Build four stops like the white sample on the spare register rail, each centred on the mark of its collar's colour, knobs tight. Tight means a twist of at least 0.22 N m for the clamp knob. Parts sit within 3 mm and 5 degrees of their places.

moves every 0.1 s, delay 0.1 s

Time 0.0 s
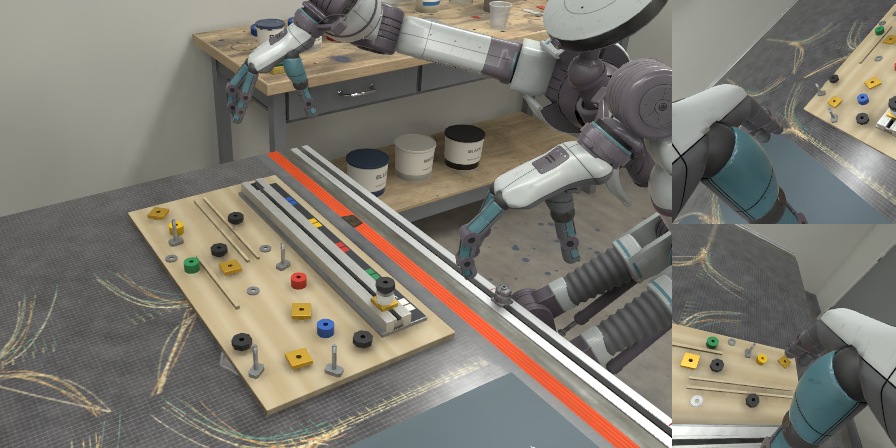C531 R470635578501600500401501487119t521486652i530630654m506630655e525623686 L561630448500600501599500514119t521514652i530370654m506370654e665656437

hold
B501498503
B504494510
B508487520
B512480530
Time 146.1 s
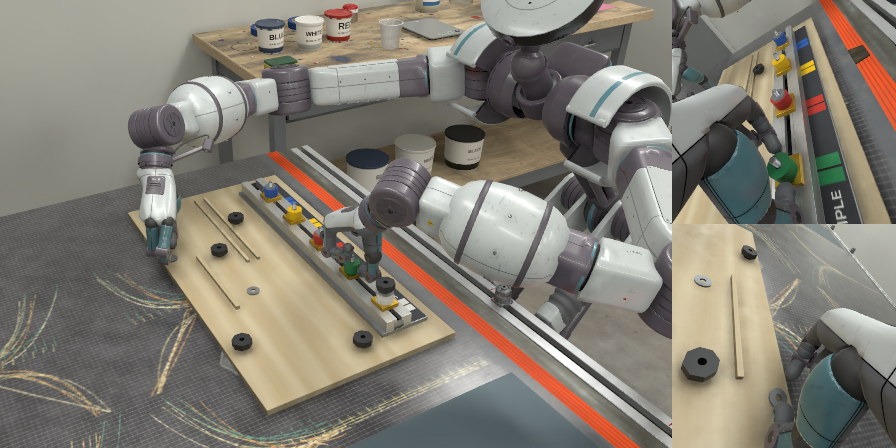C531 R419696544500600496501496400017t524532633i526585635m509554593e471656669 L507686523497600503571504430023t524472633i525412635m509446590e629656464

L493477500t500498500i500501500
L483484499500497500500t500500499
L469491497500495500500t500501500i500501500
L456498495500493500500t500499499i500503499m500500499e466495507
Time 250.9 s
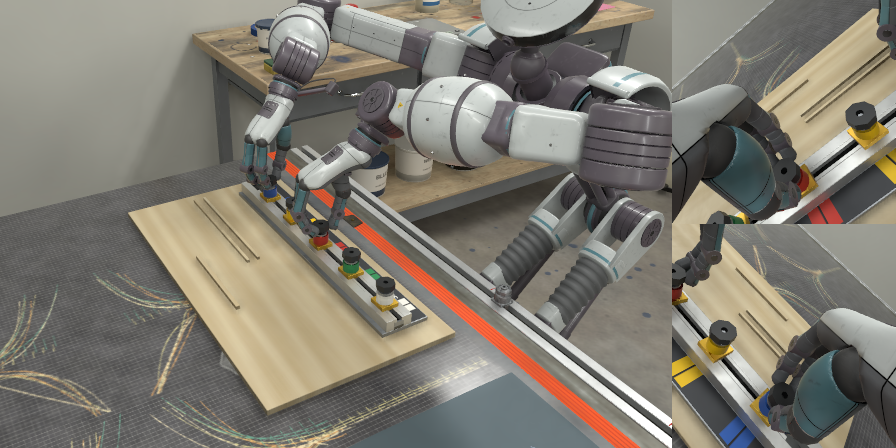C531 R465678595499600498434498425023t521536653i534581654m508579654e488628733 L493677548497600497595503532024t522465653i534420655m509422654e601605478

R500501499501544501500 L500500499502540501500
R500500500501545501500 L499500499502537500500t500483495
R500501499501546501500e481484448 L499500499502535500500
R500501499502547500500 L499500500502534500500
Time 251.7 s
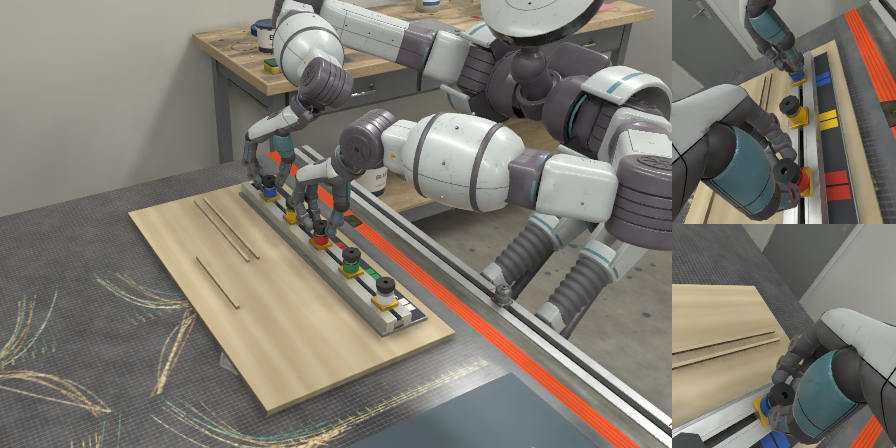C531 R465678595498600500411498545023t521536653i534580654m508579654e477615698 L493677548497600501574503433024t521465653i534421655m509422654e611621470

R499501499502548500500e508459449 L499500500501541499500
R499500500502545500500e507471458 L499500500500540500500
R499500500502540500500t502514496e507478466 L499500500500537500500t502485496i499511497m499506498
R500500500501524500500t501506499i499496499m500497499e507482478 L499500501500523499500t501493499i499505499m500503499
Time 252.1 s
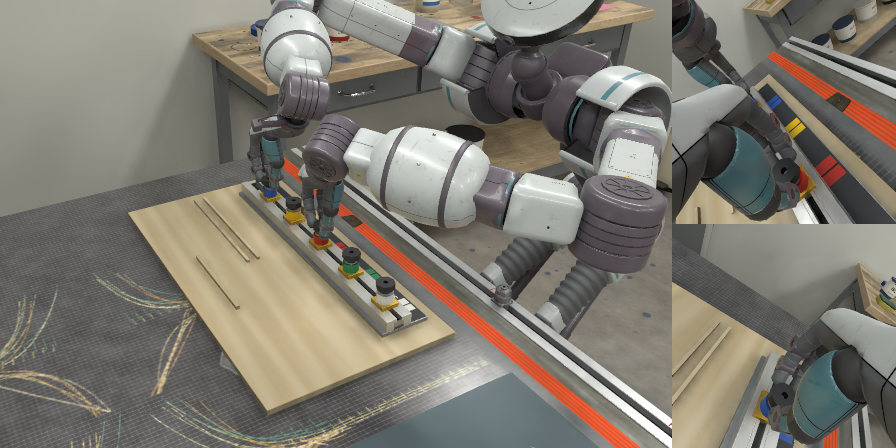C531 R465678595499600503463496593023t521536653i534580654m508579654e480597676 L493677548498600504520504402024t520465653i534421655m509422654e597633473

R500500500501504500500t501500500i500501500m500501500 L500500502500504499500t500501500i499500500m501500500
R500500500501485499500t501500500 L501500502499484499500i500499500m500499500
R500500500500472499500t500500499i500501500m500501500e502496515 L500500501499471499500i500499500m500499500e523487490
R501501500500461500500i500501500m500501500 L500500500500464500500t501500500i500499500m500499500
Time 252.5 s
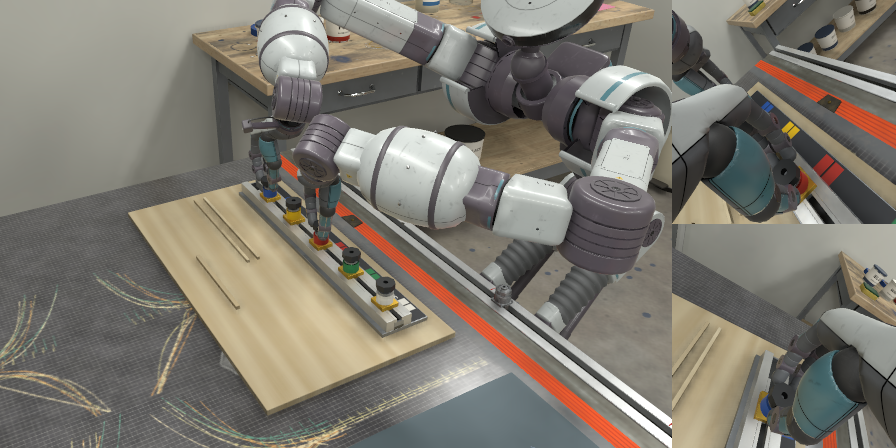C531 R465678594499600504450496587026t521534653i534582655m508580654e481594677 L493677548499600503534503406028t519468653i534419655m509420654e599631472

R501500501500454501500t500498500i500502500m500502500 L501500501500461501500t501501500i500498500m500498500e532477491
R501500501499452500500t500495500i500505500m500506500e499516548 L501500501500461501500t501504500i500493500m500494500
R500499501499453500500t500494501i500504500m501507500e497528555 L500499501500464501500t501505500m500493500
R499500502499453500500t500497500i500502500m501505500e498537560 L499499501500466501500t501503500i500496499m500495500
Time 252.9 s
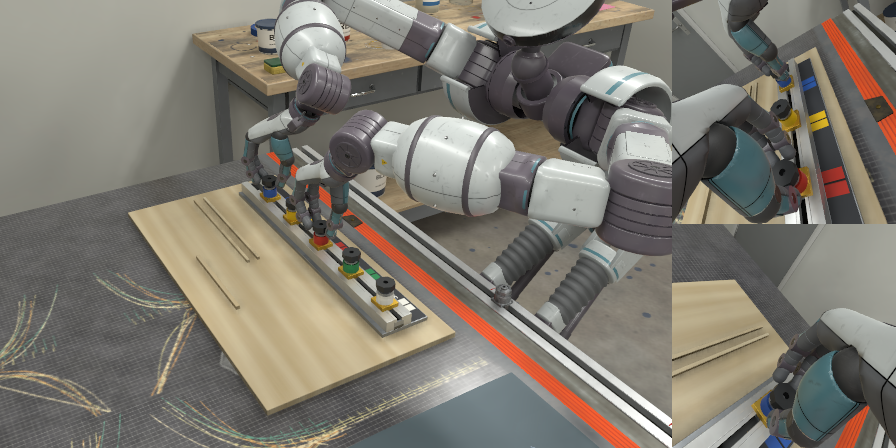C531 R465678594498600503411496545034t521531653i534586655m508584654e482596689 L493677548499600502574502432035t520470653i534415655m509416654e608623470

R499501501499454500500t500499500m501501500 L500500500500466501500t501500500i500500499m500499500
R500500501498454500500e510525559 L501500500500467501500e505494501
R501499501498454500500 L501500500499466501500e494515498
R501499501498454499500 L500500499499462501500t500499500e487515500
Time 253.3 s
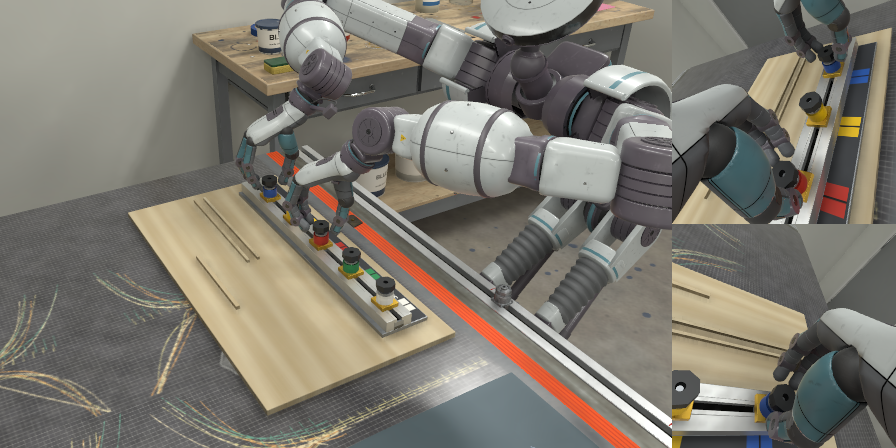C531 R465679595497600502402497479037t521529653i534587655m509587654e483608711 L493677548498600501597502474038t521472653i534413654m509413654e612615471

R499500500498455499500 L499500500499459501500
R498500501498458499500 L499500501499456501500
R498500502498461499500e511517528 L499499502499455501500e463481520
R499500501498463498500 L499499501498453500500
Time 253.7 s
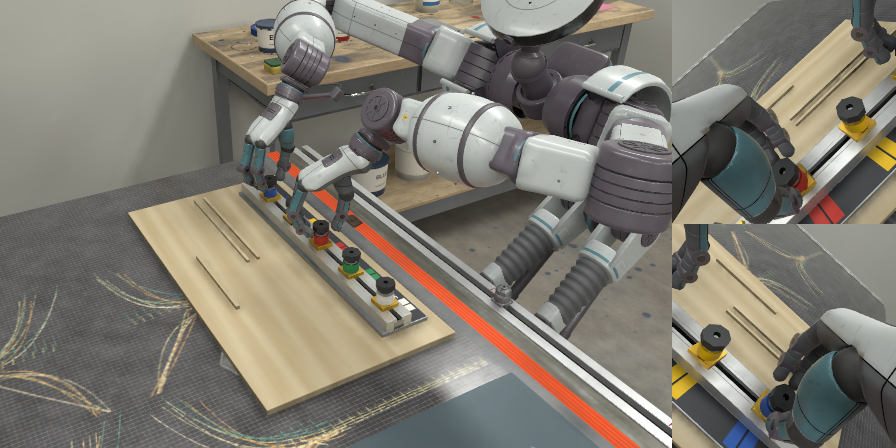C531 R465679594497600500434498425037t521529653i534587655m509587654e488617729 L493677548497600500594503533037t521471653i534413654m509414654e604617473

R499499500498464498500e502520512 L499500500498451499500e450481531
R498500500498465499500 L499500500498451499500
R498501500499466499500 L499500501498451500500e452486535
R499500500499465498500 L499500501498452499500e458470541
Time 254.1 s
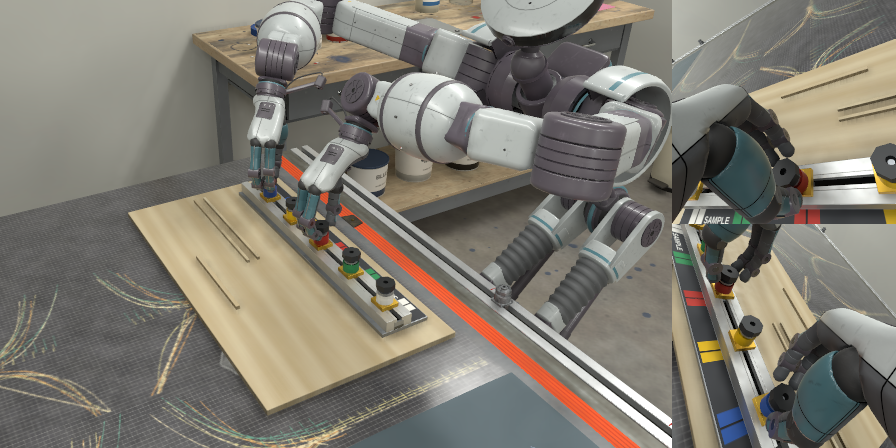C531 R465679595498600498486497401037t521529653i534587655m509587654e489625734 L493677548498600498543502590037t521471653i534413654m509414654e581610487

R500499500500464498500 L499499500498453499500e464459546
R500500500500462498500 L499498500498454499500t500499500e470463544
R499500499500461499500t500503500i500496500m500497500 L499498500498455499500t500496500i500503500m500504500e474471540
R499500498500460498500t500504500i500495500m500496500 L499499499499457499500t500494500i500505500m500505500e479473538
